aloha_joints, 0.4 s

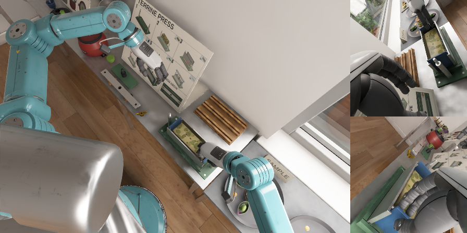R joints 76 47 -64 117 92 -64 -30, 446 -89 94, 8 7 -99, -2 100 7, 14, tips 15 33 124, 24 62 126, 6 62 125. L joints 109 65 -82 107 115 -70 -29, 485 236 202, 0 0 -100, -33 94 0, 40, tips 15 -19 124, 24 -74 125, 7 -74 125. Torso joints 214. Base. Camera 233 -136 788, 31 31 -90, 73 -68 2
[1.901, 1.139, -1.435, 1.867, 2.000, -1.218, -0.509, 0.42, 0.015, -0.019, 0.124, 0.024, -0.074, 0.125, 0.007, -0.074, 0.125, 1.333, 0.814, -1.121, 2.037, 1.603, -1.125, -0.518, 0.14, 0.015, 0.033, 0.124, 0.024, 0.062, 0.126, 0.006, 0.062, 0.125, 0.214, 0.000, 0.000, 0.000]

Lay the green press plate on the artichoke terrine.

[1.874, 1.188, -1.425, 1.844, 2.018, -1.237, -0.585, 0.37, 0.016, -0.022, 0.124, 0.024, -0.073, 0.125, 0.007, -0.072, 0.125, 1.386, 0.809, -1.088, 2.043, 1.649, -1.174, -0.486, 0.18, 0.015, 0.029, 0.125, 0.024, 0.062, 0.126, 0.006, 0.063, 0.125, 0.214, 0.000, 0.000, 0.000]
